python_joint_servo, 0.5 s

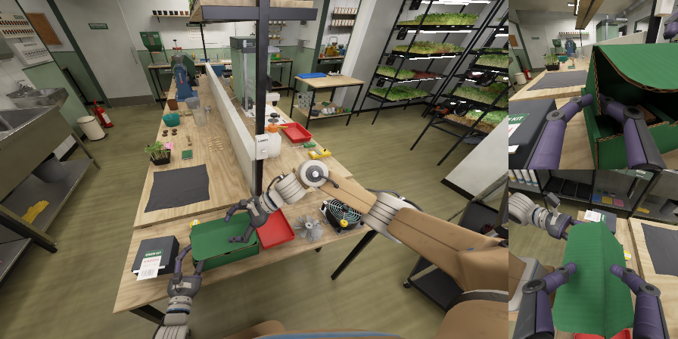R joints 45 27 -47 97 -68 -10 128, 393 -35 1078, 10 74 -66, 99 0 15, 51, tips 0 -34 146, 0 34 146. L joints -11 5 -42 83 30 14 96, 412 96 990, 97 -23 -6, -23 -97 1, 0, tips 0 8 146, 0 -6 146. Torso joints 692. Base. Camera 95 -26 1571, 73 -22 -65, -29 -96 0
right.servo_j([0.782, 0.477, -0.821, 1.689, -1.179, -0.183, 2.236])
right.gripper.move(0.051)
right.move_thumb(0.000, -0.034, 0.146)
right.move_index(0.000, 0.034, 0.146)
left.servo_j([-0.188, 0.092, -0.729, 1.453, 0.519, 0.248, 1.683])
left.gripper.move(0.000)
left.move_thumb(0.000, 0.008, 0.146)
left.move_index(0.000, -0.006, 0.146)
torso.move(0.692)
base.move(0.000, 0.000, 0.000)

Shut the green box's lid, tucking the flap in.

right.servo_j([0.737, 0.491, -0.827, 1.687, -1.117, -0.198, 2.140])
left.servo_j([-0.193, 0.099, -0.727, 1.459, 0.518, 0.248, 1.686])
left.gripper.move(0.030)
left.move_thumb(0.000, 0.028, 0.145)
left.move_index(0.000, -0.025, 0.146)
